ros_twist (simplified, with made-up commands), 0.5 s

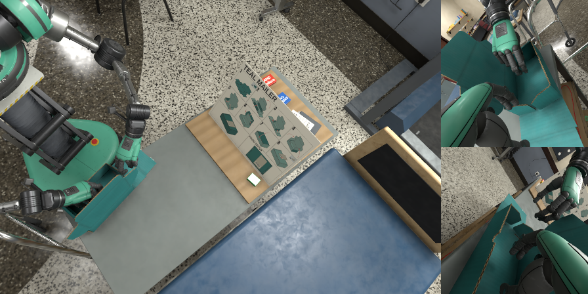R 501 -128 59, 29 -2 -96, 20 98 4, 49, tips 15 15 124, 24 79 125, 6 79 125, -10 40 66, -21 39 60. L 535 56 95, 12 -9 -99, -12 99 -10, 59, tips 14 -10 124, 24 -83 125, 7 -84 125, -10 -41 66, -22 -39 59. Base. Camera 910 -120 1141, -11 37 -92, 84 53 12

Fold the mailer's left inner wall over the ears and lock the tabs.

right_twist: {linear: {x: 0.001, y: 0.001, z: -0.088}, angular: {x: 0.00, y: 0.00, z: 0.00}}
right_gripper: {position: 0.049}
right_thumb: {thumb_x: 0.000, thumb_y: 0.000, thumb_z: 0.000}
right_index: {index_x: 0.000, index_y: 0.000, index_z: 0.000}
right_middle: {middle_x: 0.000, middle_y: 0.000, middle_z: 0.000}
right_ring: {ring_x: 0.000, ring_y: 0.000, ring_z: 0.000}
right_little: {little_x: 0.000, little_y: 0.000, little_z: 0.000}
left_twist: {linear: {x: -0.060, y: 0.114, z: -0.090}, angular: {x: -0.27, y: 0.32, z: -0.03}}
left_gripper: {position: 0.059}
left_thumb: {thumb_x: 0.000, thumb_y: 0.000, thumb_z: 0.000}
left_index: {index_x: 0.000, index_y: 0.000, index_z: 0.000}
left_middle: {middle_x: 0.000, middle_y: 0.000, middle_z: 0.000}
left_ring: {ring_x: 0.000, ring_y: 0.000, ring_z: 0.000}
left_little: {little_x: 0.000, little_y: 0.000, little_z: 0.000}
cmd_vel: {linear: {x: 0.000, y: 0.000}, angular: {z: 0.000}}
